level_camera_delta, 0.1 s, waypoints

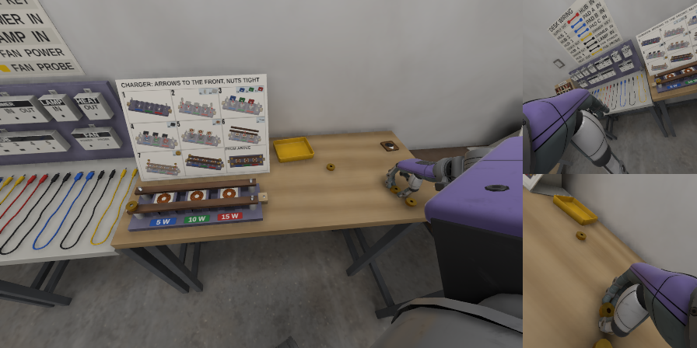R 415 487 370, 0 100 0, -29 0 96, 22, tips 15 26 124, 24 63 125, 7 63 125, -10 41 65. L -389 126 -133, 0 100 0, 53 0 -85, 96, tips 15 12 123, 21 -106 124, 4 -106 125, -13 -107 122. Base. Head -32 49. Camera 503, 0 75 66, 100 0 0

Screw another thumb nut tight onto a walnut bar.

R490480500500501500484t501513497i499494498m499493498r500500497 L500500500 B500500500 E501499
